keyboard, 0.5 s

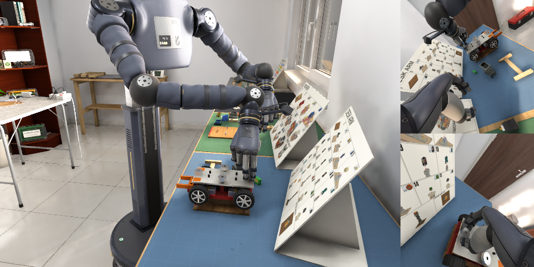R 140 363 691, 1 100 0, -28 1 -96, 17, tips 14 30 124, 24 62 125, 6 63 125, -10 43 56, -22 42 51. L 231 321 988, 0 100 0, 7 0 100, 37, tips 14 -20 125, 23 -73 125, 7 -73 125, -10 -40 66, -21 -39 59. Base. Camera 1216, 0 33 94, 100 0 0

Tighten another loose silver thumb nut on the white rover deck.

R> e36 x15 thumb 0 2 0 index 0 -1 0
